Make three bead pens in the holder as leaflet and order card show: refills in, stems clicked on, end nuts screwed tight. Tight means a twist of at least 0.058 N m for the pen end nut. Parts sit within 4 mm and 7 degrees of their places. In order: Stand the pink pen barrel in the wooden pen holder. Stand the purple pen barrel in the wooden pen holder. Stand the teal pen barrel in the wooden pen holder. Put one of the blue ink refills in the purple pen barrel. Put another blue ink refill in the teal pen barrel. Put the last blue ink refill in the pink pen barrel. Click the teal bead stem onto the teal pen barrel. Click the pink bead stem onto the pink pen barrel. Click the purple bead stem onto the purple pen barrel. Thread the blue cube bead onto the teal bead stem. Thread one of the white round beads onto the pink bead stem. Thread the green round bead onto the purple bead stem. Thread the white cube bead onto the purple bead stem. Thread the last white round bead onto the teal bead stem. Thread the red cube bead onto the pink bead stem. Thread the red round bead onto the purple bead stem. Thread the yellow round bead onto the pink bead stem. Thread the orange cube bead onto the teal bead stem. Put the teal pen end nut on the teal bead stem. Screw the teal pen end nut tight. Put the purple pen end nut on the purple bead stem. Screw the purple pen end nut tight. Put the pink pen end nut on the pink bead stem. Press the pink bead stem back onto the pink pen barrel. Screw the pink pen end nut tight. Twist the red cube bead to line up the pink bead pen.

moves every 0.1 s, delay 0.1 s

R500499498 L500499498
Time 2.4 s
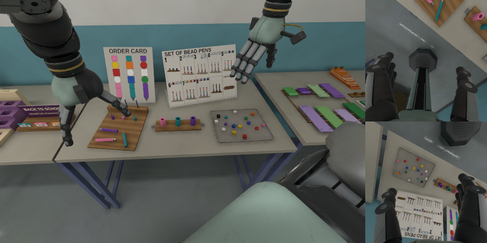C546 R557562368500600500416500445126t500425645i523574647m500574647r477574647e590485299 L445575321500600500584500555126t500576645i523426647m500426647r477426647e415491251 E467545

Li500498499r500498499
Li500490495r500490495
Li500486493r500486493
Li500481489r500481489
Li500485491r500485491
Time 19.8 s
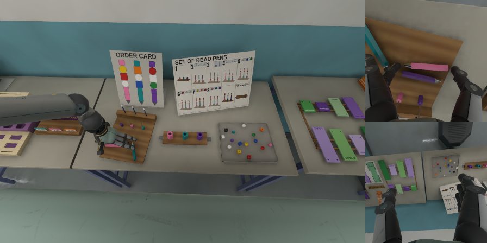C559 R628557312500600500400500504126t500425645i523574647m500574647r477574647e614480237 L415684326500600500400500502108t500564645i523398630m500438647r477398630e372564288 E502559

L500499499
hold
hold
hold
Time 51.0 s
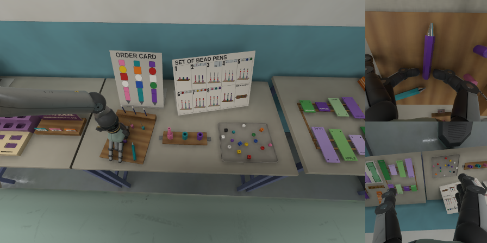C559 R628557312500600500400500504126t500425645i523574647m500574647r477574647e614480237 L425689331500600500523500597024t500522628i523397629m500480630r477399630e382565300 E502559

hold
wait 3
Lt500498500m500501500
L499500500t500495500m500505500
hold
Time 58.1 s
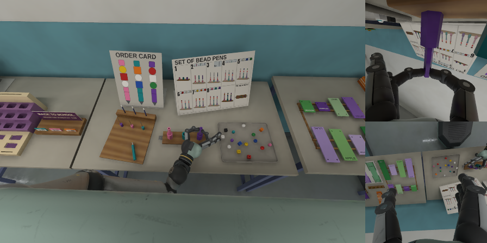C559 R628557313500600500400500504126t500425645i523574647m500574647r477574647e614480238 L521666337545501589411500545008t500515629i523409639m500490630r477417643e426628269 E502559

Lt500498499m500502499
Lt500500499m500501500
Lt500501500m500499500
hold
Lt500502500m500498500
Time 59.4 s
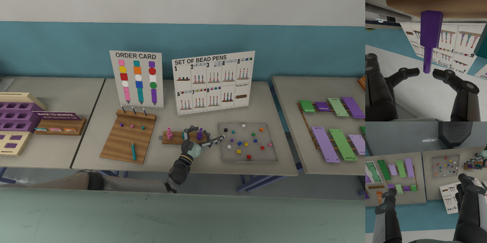C559 R628557313500600500400500504126t500425645i523574647m500574647r477574647e614480238 L521666337545501589411500545024t500522629i523403634m500480631r477401632e426628269 E502559

L499490499
L495486497496500499500
L488485493490501498500
L476488486483503496500e455483507
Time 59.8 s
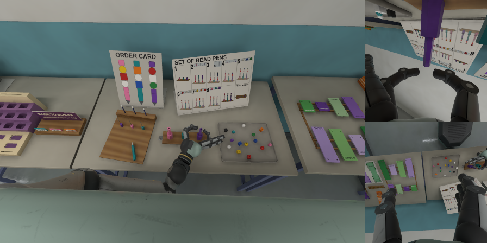C559 R628557313500600500400500504126t500425645i523574647m500574647r477574647e613480238 L520662337545505589411502545024t500522629i523398629m500480631r477397629e423627270 E502559

L462493480476506494500e438473506
L453499476471507493500e427462503
L448503477469507494500e426451501
L448507479469506496500e433443501
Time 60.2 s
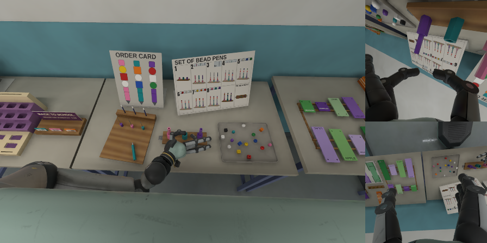C559 R628557313500600500400500504126t500425645i523574647m500574647r477574647e614480238 L504660328553532578416528546024t500522629i523398629m500480631r477398630e398616272 E502559

L447511481469504499500e441437500
L447514484468501503500
L447516486468498508500
L449516487470495511500
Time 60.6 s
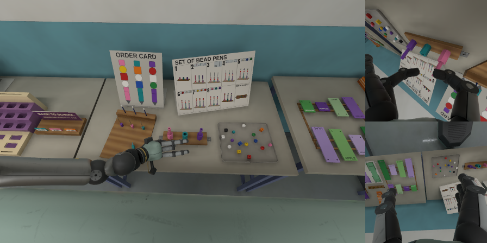C559 R628557313500600500400500504126t500425645i523574647m500574647r477574647e614480238 L484664320556559558417545534024t500522629i523398629m500480631r477398630e373591271 E502559

L450517489471491514500
L452517491473488517500
L454515492475487518500
L459513493478486518500e515494532
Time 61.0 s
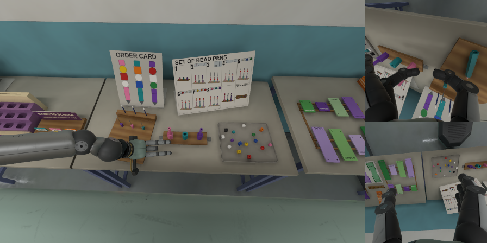C559 R628557313500600500400500504126t500425645i523574647m500574647r477574647e614480238 L462671315536587533407536506024t500522629i523398629m500480631r477398630e367577274 E502559

L464511494481486517500
L471509495484488515500
L478508496486490512500
L485507497489492509500
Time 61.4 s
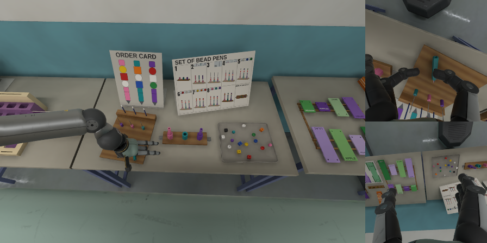C559 R628557312500600500400500504126t500425645i523574647m500574647r477574647e614480238 L445677311508599510403510479024t500522629i523398629m500480631r477398630e373575284 E502559

L493509498493494506500
L498508499496497503500
hold
hold
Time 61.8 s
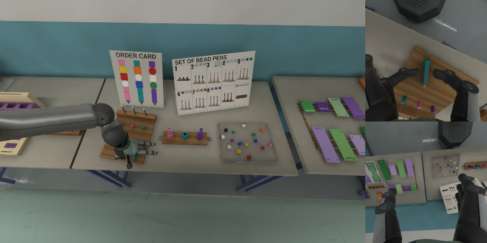C559 R628557312500600500400500504126t500425645i523574647m500574647r477574647e614480237 L442680310501600501404501471024t500522629i523398629m500480631r477398630e377577289 E502559

hold
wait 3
L499501500
L499503500
L499505499
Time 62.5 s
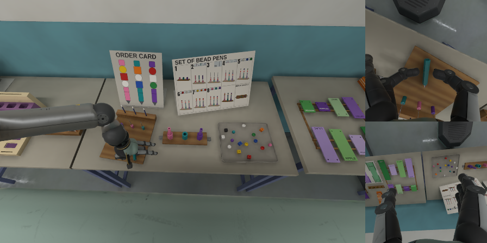C559 R628557312500600500400500504126t500425645i523574647m500574647r477574647e614480237 L442680310500600501404501471024t500522629i523398629m500480631r477398630e378578290 E502559

L499506499500500501500
L499506500
L499505500500500500500
L500505499
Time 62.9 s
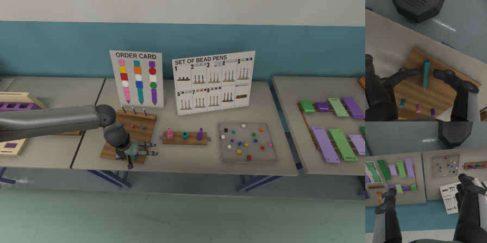C559 R628557312500600500400500504126t500425645i523574647m500574647r477574647e614480238 L442682311500600501404500471024t500522629i523398629m500480631r477398630e379579290 E502559

L500505499
L499505500
L499505500
L500505499
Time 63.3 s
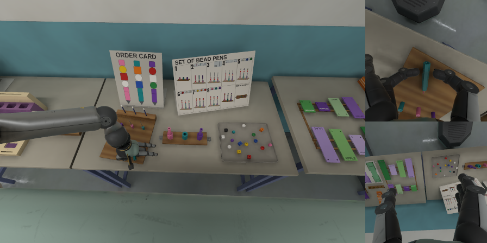C559 R628557312500600500400500504126t500425645i523574647m500574647r477574647e614480238 L441685311500600500404500471024t500522629i523398629m500480631r477398630e379580290 E502559

L500505499
L500505499
L499505499
L499504499
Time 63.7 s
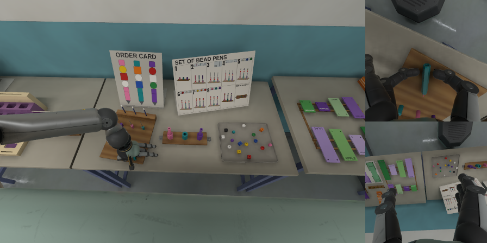C559 R628557312500600500400500504126t500425645i523574647m500574647r477574647e614480237 L442688311500600500404500471024t500522629i523398629m500480631r477398630e380581290 E502559

L500503500
L500499499
hold
hold
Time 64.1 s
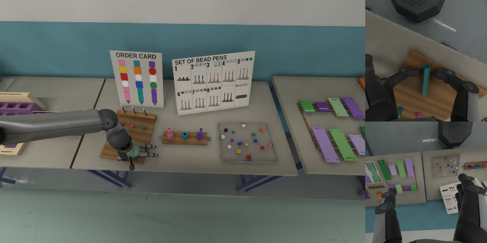C559 R628557312500600500400500504126t500425645i523574647m500574647r477574647e614481238 L441688311500600500404500471025t500522628i523398629m500480630r477398630e380582290 E502559

hold
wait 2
Lt500497500m500503500
Lt500495500m500505500
hold
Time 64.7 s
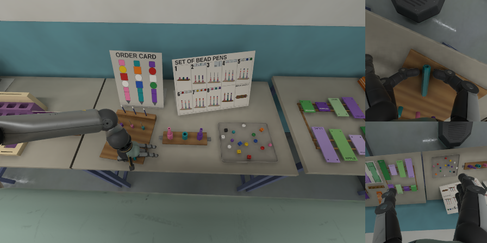C559 R628557312500600500400500504126t500425645i523574647m500574647r477574647e614480238 L441688311500600500404500471024t500522629i523398629m500480630r477398630e380582290 E502559

Lt500496500m500505500
Lm500505500
Lt500497500m500505500
L500500500t500497500m500502500
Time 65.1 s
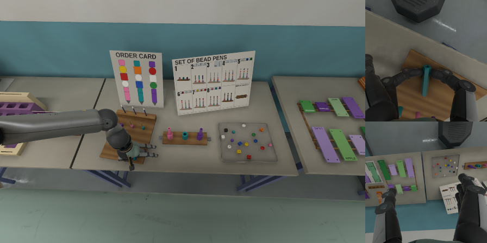C559 R628557312500600500400500504126t500425645i523574647m500574647r477574647e614480237 L441688311500600500404500471013t500517629i523398629m500486631r477398630e380582290 E502559

Lt500500499i500500501m500502499
Lt500499498i500503503m500505497r500503502
Li500506505r500506505
Lt500497499i500506505m500505498r500507506
